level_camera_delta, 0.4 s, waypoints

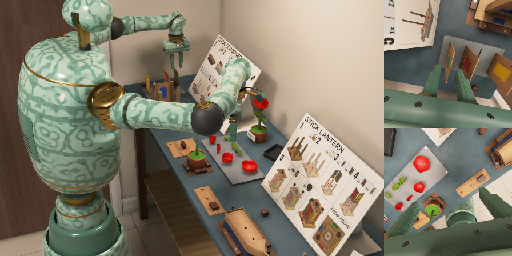R 140 909 1517, 0 100 0, -11 0 -99, 110. L -67 1005 2237, 1 100 1, -94 1 -35, 27. Base. Camera 1143, 0 51 86, 100 0 0

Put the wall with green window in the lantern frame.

R500500500 L500539500500500500499 B500500500
